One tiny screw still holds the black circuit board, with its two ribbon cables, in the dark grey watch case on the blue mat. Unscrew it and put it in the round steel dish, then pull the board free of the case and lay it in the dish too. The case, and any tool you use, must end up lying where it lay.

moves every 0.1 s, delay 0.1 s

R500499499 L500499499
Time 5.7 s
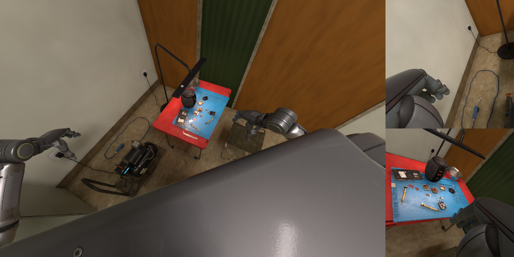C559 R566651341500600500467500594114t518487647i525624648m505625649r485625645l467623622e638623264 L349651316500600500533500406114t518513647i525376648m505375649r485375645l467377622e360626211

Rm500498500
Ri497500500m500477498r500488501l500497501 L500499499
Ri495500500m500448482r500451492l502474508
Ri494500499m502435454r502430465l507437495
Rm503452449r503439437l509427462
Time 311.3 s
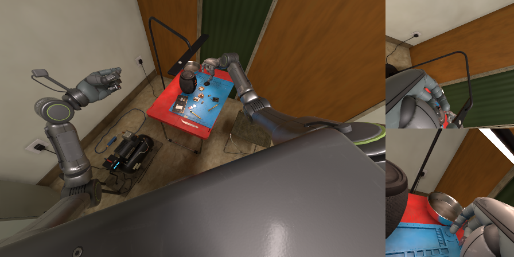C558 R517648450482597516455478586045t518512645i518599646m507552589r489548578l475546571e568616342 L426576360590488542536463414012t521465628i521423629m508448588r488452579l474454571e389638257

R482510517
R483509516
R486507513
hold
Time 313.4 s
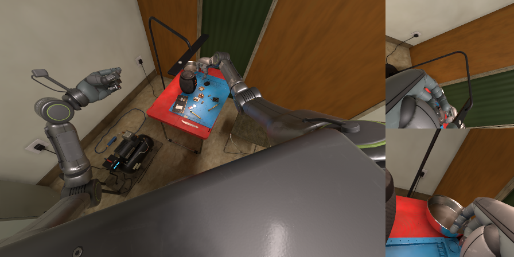C558 R509652460482597516455478586045t518512645i518599646m507552589r489548578l475546571e556607349 L426576360590488542536463414012t521465628i521423629m508448588r488452579l474454571e389638257

R497498502
R498498502
R498498502
R498499502
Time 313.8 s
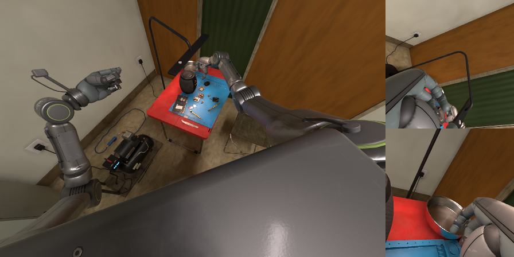C558 R508652461482597516455478586045t518512645i518599646m507552589r489548578l475546571e555607350 L426576360590488542536463414012t521465628i521423629m508448588r488452579l474454571e389638257

R497499503
R497498503
R496498503
R497498503
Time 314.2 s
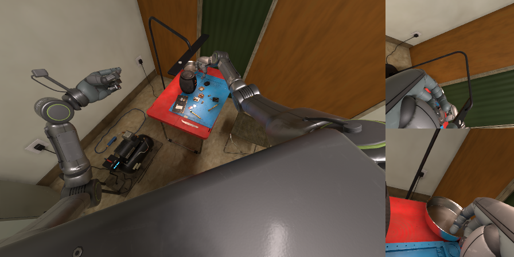C558 R507652462482597516455478586045t518512645i518599646m507552589r489548578l475546571e554605351 L426576360590488542536463414012t521465628i521423629m508448588r488452579l474454571e389638257

hold
hold
hold
hold
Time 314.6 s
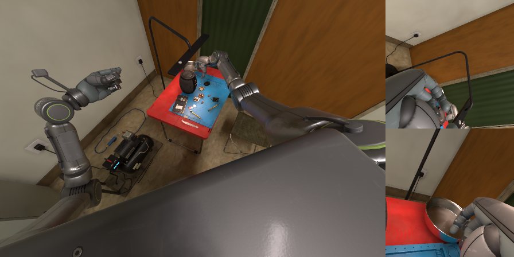C558 R507652463482597516455478586045t518512645i518599646m507552589r489548578l475546571e553604352 L426576360590488542536463414012t521465628i521423629m508448588r488452579l474454571e389638257

R501488497
R504478493
R511475485
R517479478
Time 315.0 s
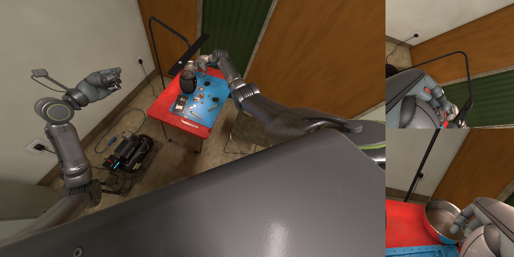C558 R507648462482597516455477586045t518512645i518599646m507552589r489548578l475546571e554604351 L426576360590488542536463414012t521465628i521423629m508448588r488452579l474454571e389638257

R520486475
R518491478
R511494484
hold
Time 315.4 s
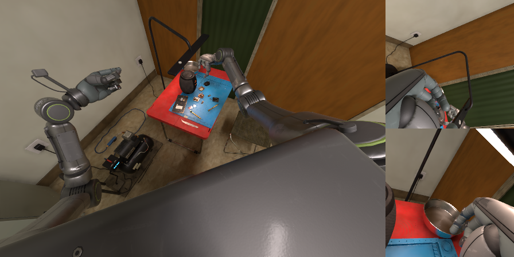C558 R513644455483597516455477586045t518512645i518599646m507552589r489548578l475546571e563611346 L426576360590488542536463414012t521465628i521423629m508448588r488452579l474454571e389638257

hold
R501498498
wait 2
Rt498500500
Rt499498501i500504502
